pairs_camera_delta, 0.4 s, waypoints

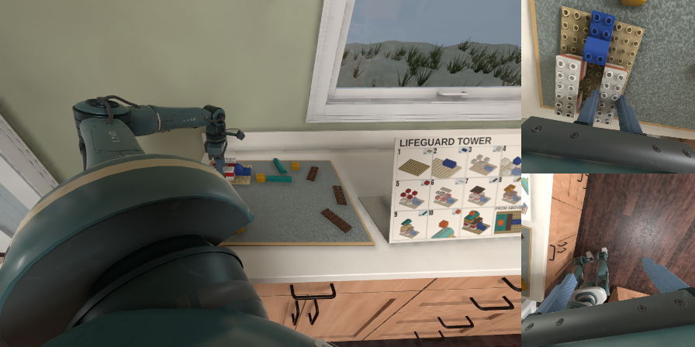R 445 100 -79, 0 80 60, 54 51 -67, 110. L -153 -21 746, 0 79 61, -3 61 -79, 31. Base. Head 57 37. Camera 497, 0 -80 -60

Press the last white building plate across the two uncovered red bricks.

R: position x=+0 y=+1 z=-1 rotation rx=+0.1 ry=+0.0 rz=+0.0 | L: position x=+0 y=-1 z=-1 rotation rx=-0.2 ry=-0.3 rz=+0.1 grip=+15 | base forward=+1 left=+0 turn_left=+0.0
